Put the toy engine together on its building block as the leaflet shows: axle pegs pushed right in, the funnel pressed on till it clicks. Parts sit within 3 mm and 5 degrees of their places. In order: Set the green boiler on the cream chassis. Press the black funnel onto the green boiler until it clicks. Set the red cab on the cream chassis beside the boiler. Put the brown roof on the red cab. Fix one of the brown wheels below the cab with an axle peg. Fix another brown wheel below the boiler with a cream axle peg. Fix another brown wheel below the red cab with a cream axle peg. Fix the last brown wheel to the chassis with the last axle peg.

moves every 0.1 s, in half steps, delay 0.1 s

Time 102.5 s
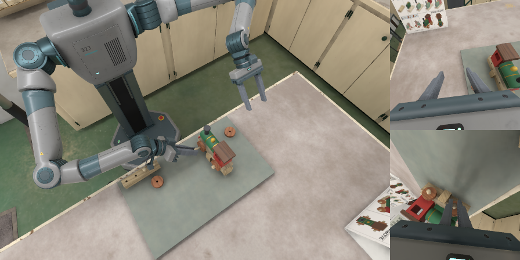C562 R498738346575564516450541576014e365700313 L564700381536575444416500446071e552646502

R519498517e527524518
R521498516e528526520
R515498513e521518514
Re513510509
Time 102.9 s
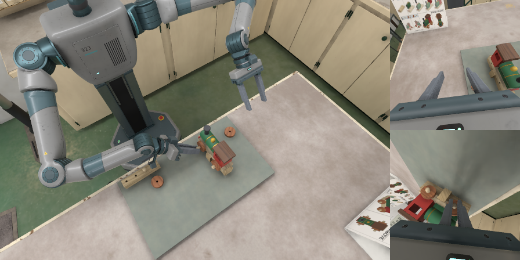C562 R501738348575564516449540576014e368704315 L564700381536575444416500446071e552646502

hold
hold
hold
hold
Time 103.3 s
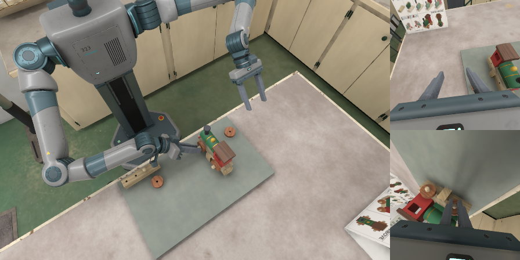C562 R502739348575564516449541576014e369705316 L564700380536575444416500446071e552646502

R498496502500500500516
hold
hold
hold
hold
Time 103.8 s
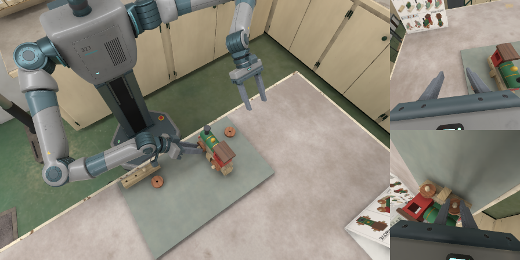C562 R502738349575564516449541576030e369705316 L564700381536575444416500446071e552646502

hold
hold
R498498502
hold
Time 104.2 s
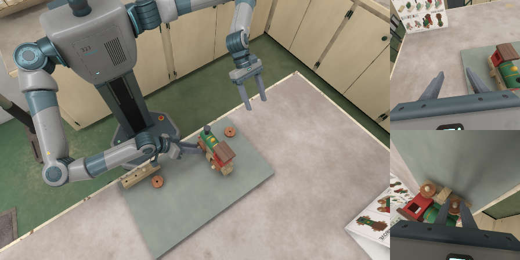C562 R502738348575564516449540576030e369705316 L564700381536575444416500446071e552646502

hold
hold
hold
hold
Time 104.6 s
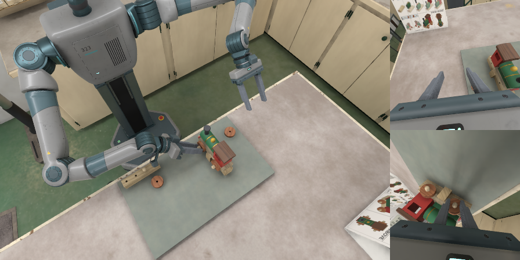C562 R502738349575564516449540576030e369705316 L564700381536575444416500446071e552646502

hold
hold
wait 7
R477492490 L475500484500504500460
R454486477 L449504466500506500500
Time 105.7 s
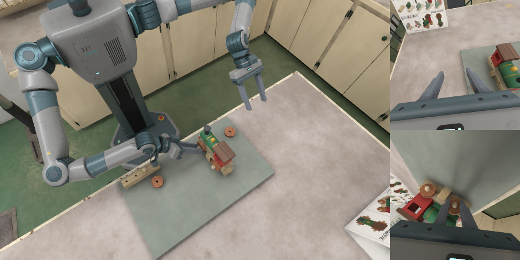C562 R502738349575564516449540576030e369705316 L564700381536575444416500446071e552646502

R427476462 L419506442500510500500
R408466451e407468469 L402504423498514498500
R395452446e397454466 L393502410498516498500
R389440444e391446468 L394498404498516498500
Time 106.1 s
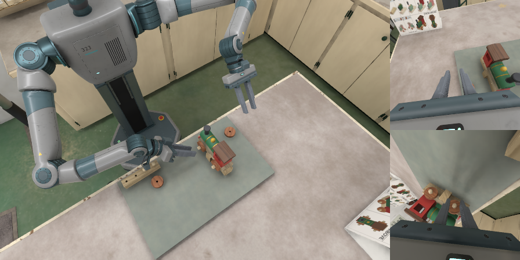C562 R493735344575564516450541576030e359703313 L554701373533575442413500450031e554644493

R390430448e390440472 L394496402498516500500
R390426448e388436479 L392494402498516500500
R388426449e386436485 L388494404498518500500
R386430449e383438493 L383496411498518500500
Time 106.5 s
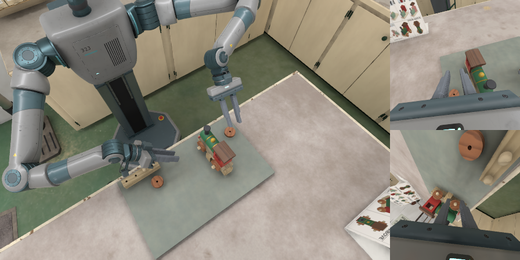C562 R475725335575564515450541576030e341693308 L537701357528574439409500458031e556641473

R382440447e378442503 L376498421498518500500
R378452447e375448514 L370500434498516500500
R373472446e372458526 L363502446498516500500
R371492446e372466536 L360506459498516500500
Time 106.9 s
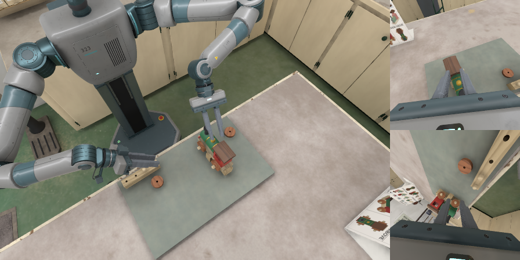C562 R455715326575564515450541576030e320684309 L517701343522574436405500467031e554638453

R373516446e377474544 L357512469498516500500
R378536447e385480549 L356518477500516500500
R384554449 L358522483498516500500
R388566451 L359526487498516500500
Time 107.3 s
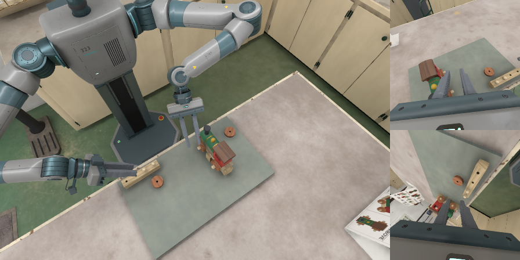C562 R434716317575564516450541576030e299678316 L494703337516573434403500476031e548638433

R390572452 L361536489498516500500
R392574454 L363544491498518500500
R394568456 L369556486498518500500
R400560458 L380568483498520500500
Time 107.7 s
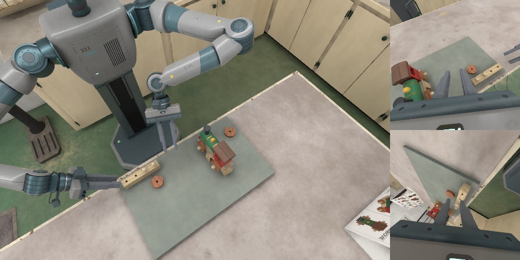C562 R416728309575564516450541576030e284677325 L470709335510573432401500485031e539642415

R415542462 L402580476498518500500
R431526469 L426586474498518500500
R456510481 L454580479498514500500
L477566488
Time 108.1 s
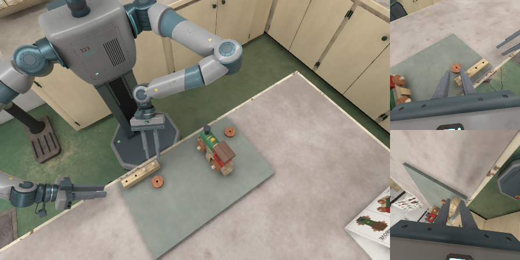C562 R401736302576563516450541576030e277674331 L453721331504572431400500495031e529652401

L492542497
hold
L498506502500502502500
hold
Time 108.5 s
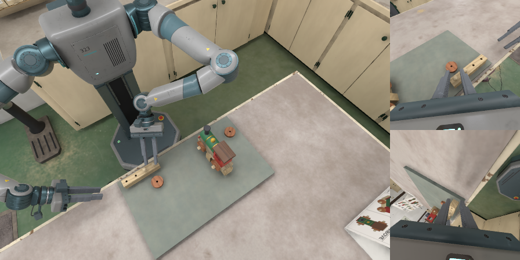C562 R398737301575564516450541576030e275674332 L450730329501572430400500499031e528660399

hold
hold
hold
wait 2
R504498506 L504498504
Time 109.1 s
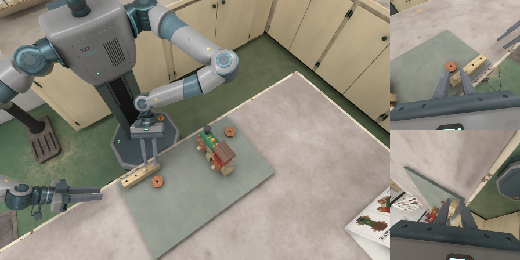C562 R398737301575564516450541576030e275674332 L449730329500572431400499500031e528660399

hold
L504498506
R502498504
hold
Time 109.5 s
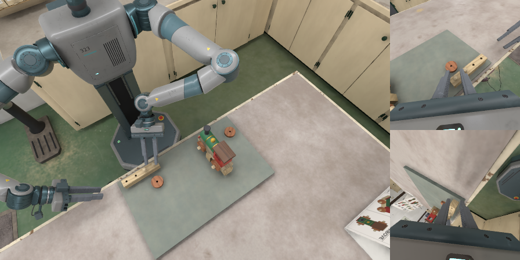C562 R398737301575564516450541576030e276674332 L450730329500572431400499500031e528660400

hold
L502504504
L504508504500500498500
L504512504
L502514504
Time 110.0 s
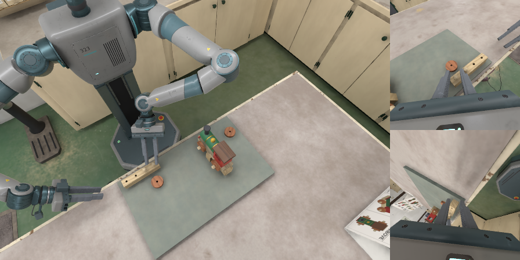C562 R399737301575564516450541576030e276674331 L450731329500572431400500500031e529660400

L500518502
L500522502
L500518504
hold
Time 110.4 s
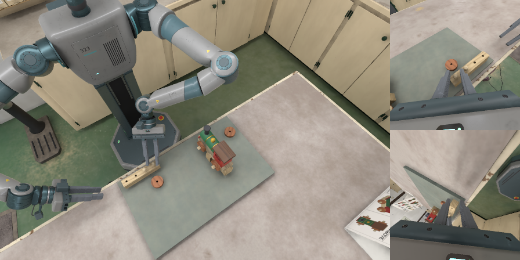C562 R399737301575564516450541576030e276674331 L450734329501572431400500499031e528662400

hold
hold
L500498502
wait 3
L500498504498500500469
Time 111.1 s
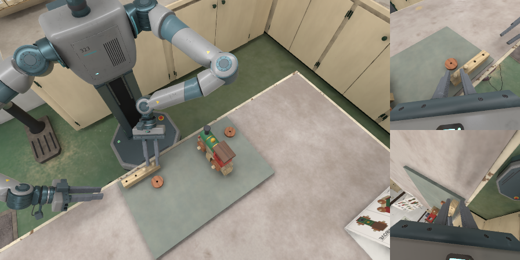C562 R399737301575564516450541576030e276674331 L450736329501572431400500500031e528664400

hold
hold
hold
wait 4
L500478502
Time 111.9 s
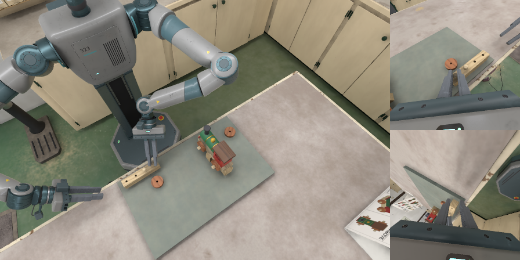C562 R399737301575564516450541576030e276674331 L450735329501571430400500500014e528664400

L500454502
L500428500
L502416496500496500500
L504414468500488500500
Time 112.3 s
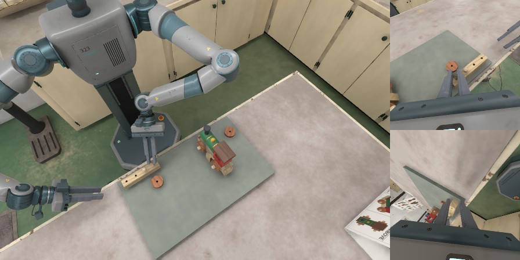C562 R399737301575564516450541576030e276674331 L450728329501571430400500499014e529660400

L505418435500478500500
L507430405500472500500
L505444389498470500500
L509470385498466500500
